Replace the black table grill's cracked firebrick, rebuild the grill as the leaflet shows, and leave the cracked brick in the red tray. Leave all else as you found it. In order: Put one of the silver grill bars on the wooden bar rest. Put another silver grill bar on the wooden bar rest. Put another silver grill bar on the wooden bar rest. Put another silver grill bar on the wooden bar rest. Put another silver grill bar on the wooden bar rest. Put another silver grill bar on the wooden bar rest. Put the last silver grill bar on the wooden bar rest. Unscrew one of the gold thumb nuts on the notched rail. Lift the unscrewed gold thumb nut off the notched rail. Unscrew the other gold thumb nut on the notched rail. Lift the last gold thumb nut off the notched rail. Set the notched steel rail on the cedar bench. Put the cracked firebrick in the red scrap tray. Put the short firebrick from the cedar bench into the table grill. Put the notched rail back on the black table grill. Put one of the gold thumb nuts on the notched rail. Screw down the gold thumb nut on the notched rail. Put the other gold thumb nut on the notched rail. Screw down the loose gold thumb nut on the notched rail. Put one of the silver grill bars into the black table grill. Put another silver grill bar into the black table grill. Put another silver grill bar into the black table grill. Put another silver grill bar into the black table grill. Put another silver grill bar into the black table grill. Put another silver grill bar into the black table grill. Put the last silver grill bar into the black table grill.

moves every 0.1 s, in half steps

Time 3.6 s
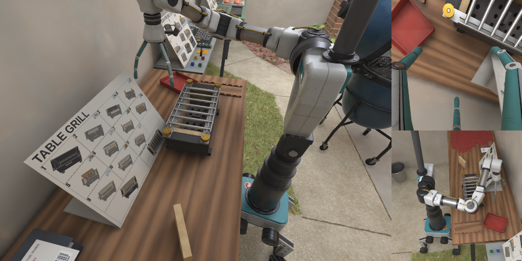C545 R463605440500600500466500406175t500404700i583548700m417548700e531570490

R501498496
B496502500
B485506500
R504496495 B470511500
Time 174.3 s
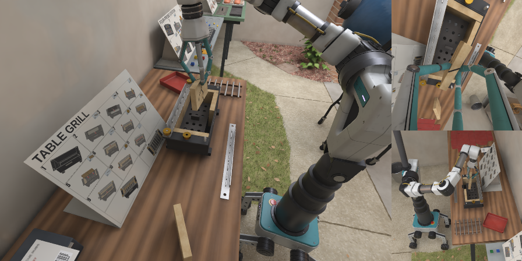C545 R506590405515599493590484460009t500479697i505505698m499505699e568535462

R458492631504568506500e538506549
R458494631505572504500e532506541
R458494629505572504500e530502534
R458496629505572504500e524502528
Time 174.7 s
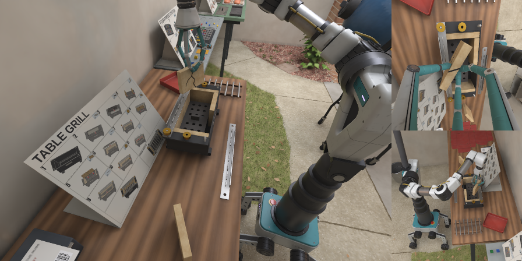C545 R498590428509599490566486426009t500479697i505505698m499505699e574536469

R459496628507572505500e518504521
R459496628508572503500e511506512
R458494629508572503500e501506504
R456494629508572503500e495504496
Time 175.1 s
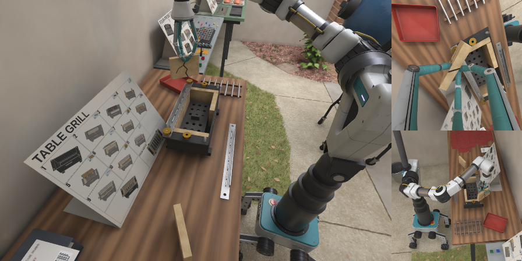C545 R489590450503599490530490405009t500479697i505505698m499505699e577536472

R457498627508572503500e485506488
R459512621508572501500e477516481
R461532616508572501500e469526480
R465560604506572500500e467538484
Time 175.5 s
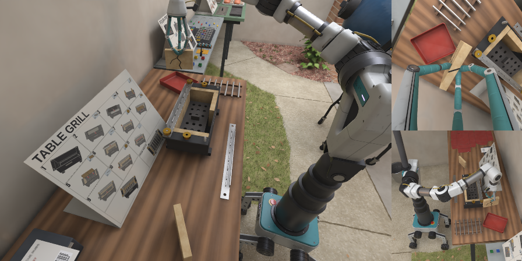C545 R483592469500600493493493401009t500479697i505505698m499505699e574538470

R470582591506568500500e467544486
R476596579506556500500e467554486
R478600567506542500500e466560483
R485590548504524499500e471554486
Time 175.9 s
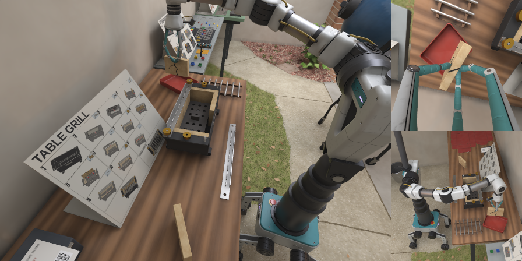C545 R477611486499600495457495410009t500479697i505505698m499505699e569546468

R492570529
R500544511502504501500
hold
hold
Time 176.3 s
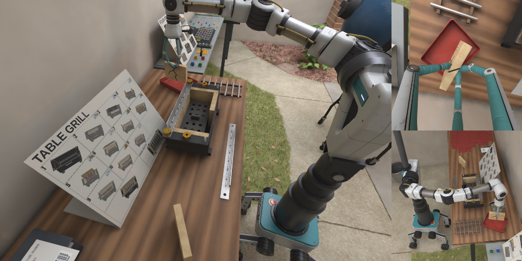C545 R476619489499600496454496411009t500479697i505505698m499505699e567551468

hold
R506494496
hold
hold
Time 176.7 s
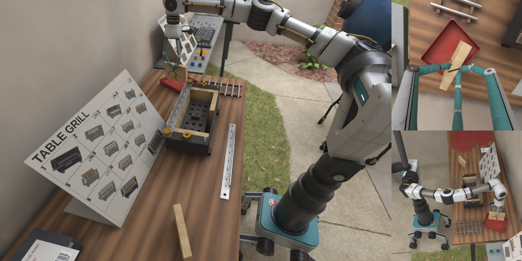C545 R476619489499600496454496411009t500479697i505505698m499505699e567551468

hold
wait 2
R506494494
hold
R508492494
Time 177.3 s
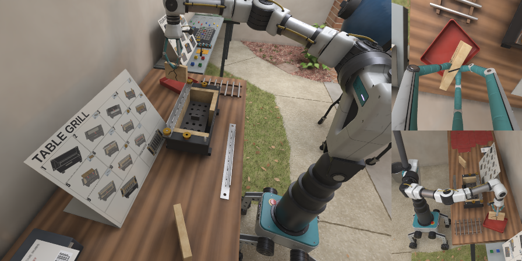C545 R476619489499600496454496411009t500479697i505505698m499505699e568551469

hold
hold
R504494495
hold
R504504495
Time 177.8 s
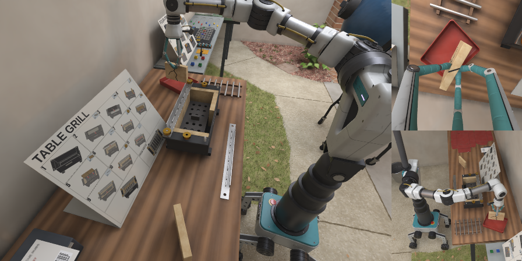C545 R476619489499600496454496411009t500479697i505505698m499505699e568551469

R503524497500504500500
R503542499500506500500
R503550499
R503542497
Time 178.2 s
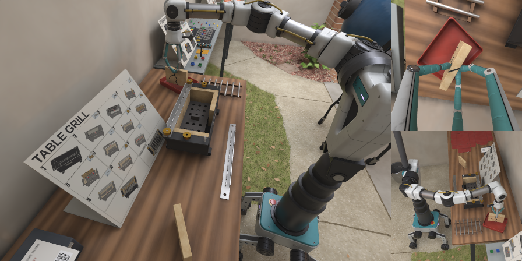C545 R476627489499600496452496412009t500479697i505505698m499505699e568554470

R504524495502502501500
hold
hold
hold
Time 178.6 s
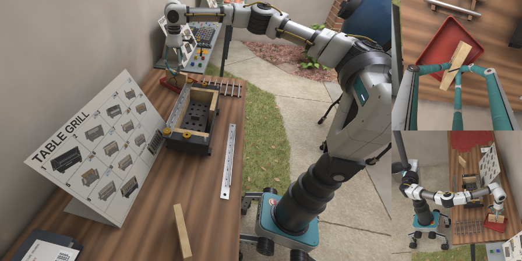C545 R476629489498600497451496413009t500479697i505505698m499505699e569556471

Rt500517494i475484486m525481483
R503496497t500483500i517508502m485504500
Rt500483500
Rt500482500i518510503m483507502
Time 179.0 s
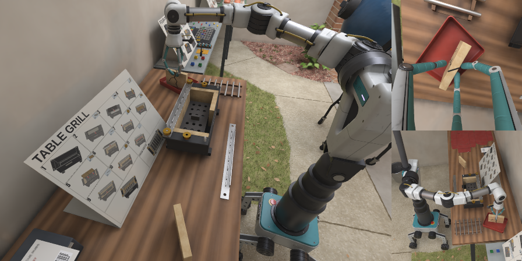C545 R476629489498600497451496413030t500466697i516509699m490507698e568556471

Rt500493500i518510501m482509502
Rt500502501i514508500m482510501
Rm483510500
Rm491505500
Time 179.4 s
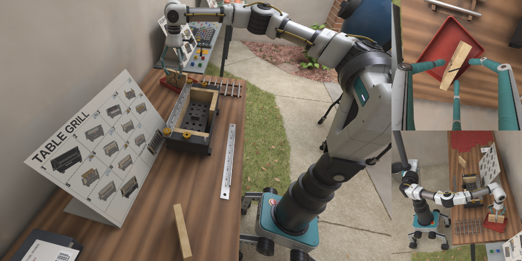C545 R476629489498600497451496413063t500462698i534520700m468518700e568556471

Rt500500501m497502500
hold
Rm501500500
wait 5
R501498496
hold
hold
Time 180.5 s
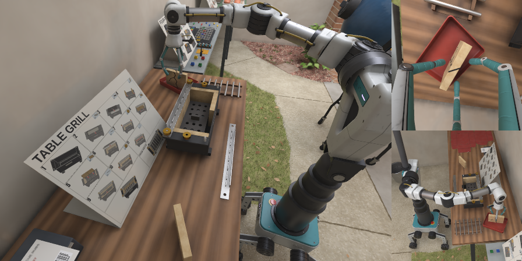C545 R476629489498600497451496413066t500462699i535520700m465520700e568556471

hold
R503476497
R506456496
R516434485e511468504
R533426472e532458524
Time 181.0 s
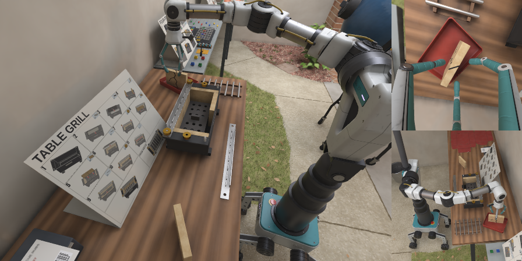C545 R476624488498600497451496413066t500462699i535520700m465520700e569554471

R560430449e564450553
R587442427
R609450409501500498500
R622452397e597466562
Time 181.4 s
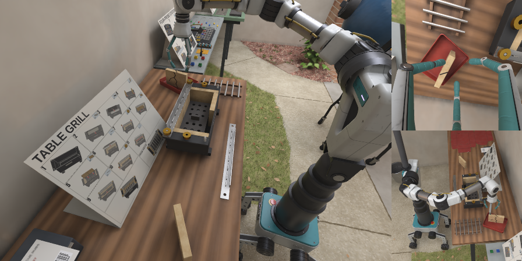C545 R489614478498600498451497413066t500462699i535520700m465520700e583545482

R626456390501500496500e593468550
R629458387e586466539
R629462387501500496500
R629464389
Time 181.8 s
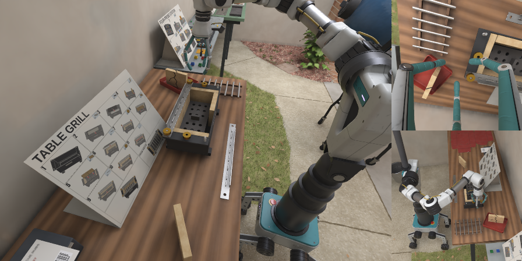C545 R507607463498600499451498413066t500462699i535520700m465520700e599539489

R617470399
R601476413499500496500e542486513
R570482440e531484507
R539490463e516492503
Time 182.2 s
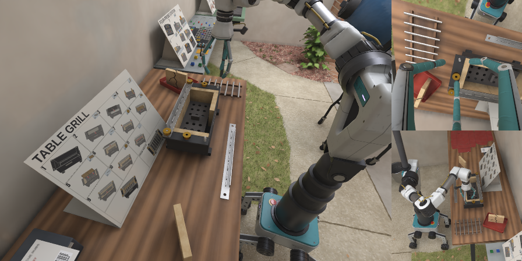C545 R528602446499600500451500413066t500462699i535520700m465520700e607536492

hold
R505498493
hold
hold
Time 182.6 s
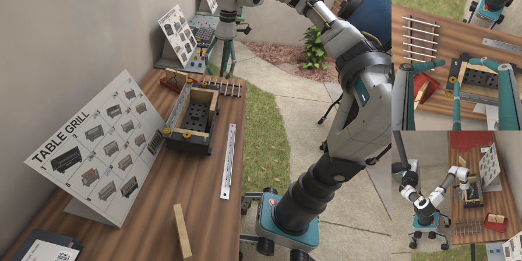C545 R530602444500600500451500413066t500462699i535520700m465520700e608535492

hold
hold
R501498498
R499498497
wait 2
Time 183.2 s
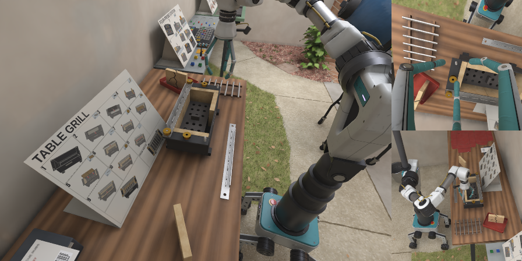C545 R529602444500600499451500413066t500462699i535520700m465520700e607535492

hold
hold
B497505500
B491515500
B483528500
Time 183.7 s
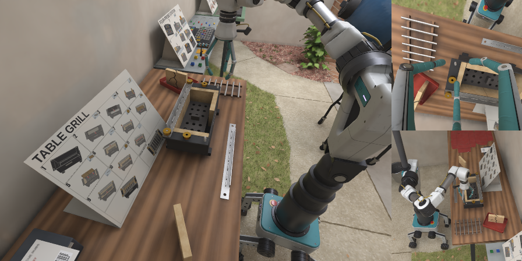C545 R530603443501600499451499413066t500462699i535520700m465520700e608535489

B477539500
B473547500
B471549500
B471546500
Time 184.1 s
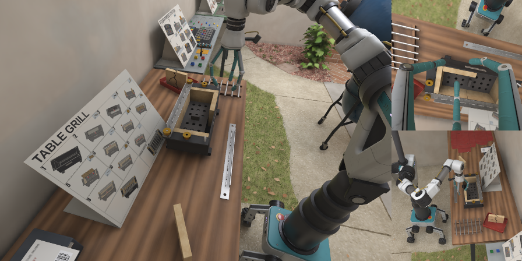C545 R534602419501600500451500413066t500462699i535520700m465520700e610534466

B475539500
B481529500
B489517500
hold
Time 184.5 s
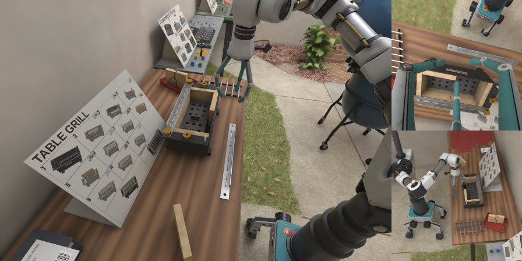C545 R537602403501600500451500413066t500462699i535520700m465520700e616536452

hold
hold
hold
hold
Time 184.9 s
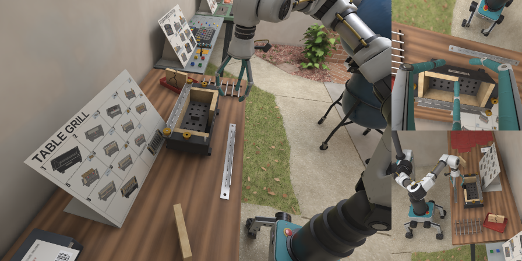C545 R538602405500600499451499413066t500462699i535520700m465520700e616536452

hold
R499496491
hold
hold
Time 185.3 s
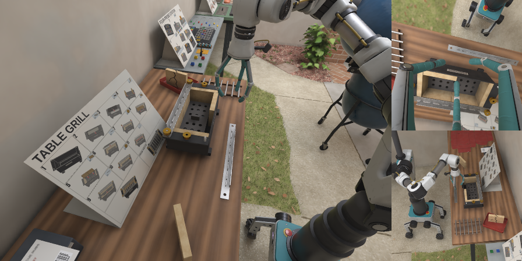C545 R537602404500600500451500413066t500462699i535520700m465520700e615535451

hold
R501478496t500504500i496498500m504497500
R500460494i491495500m509495500
R492450474500496500500t500505500i491495500m509495500
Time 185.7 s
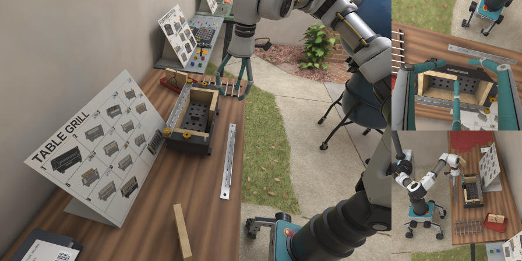C545 R537600404500600499451500413058t500465699i531518700m469518700e615534451

R483456445500490500500t500505500i495497500m505497500
R466480405500468500500i497498500m502499500e436476458
R456506374500444500500t500507498i490494497m510494497e411484445
R448524354500420500500t500501500i499499500m501499500e396494435
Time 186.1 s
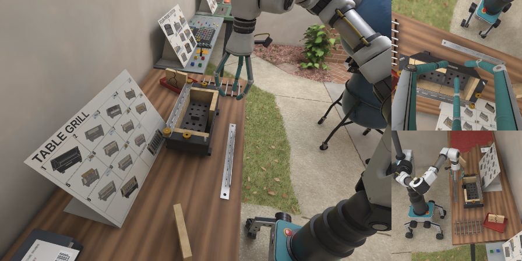C545 R533595391501600499466500406041t500472699i523513699m477513699e606530445

R446532349500404500500
R448534348499396502500m495503501
R448534348499394502500i502501500e393528419
R449534350497392501500e399528413
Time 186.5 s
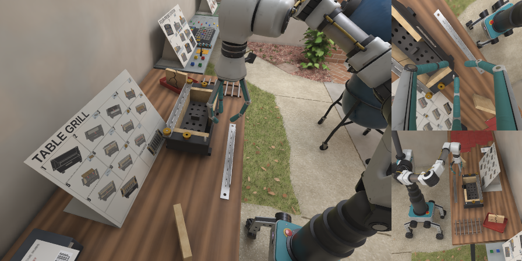C545 R524600369501600500515500401044t500471699i524514700m475514699e586532431

R449534350497392501500e403530404
R447532350497392501500
R447534350499394502500
R447534350499394502500e419546382
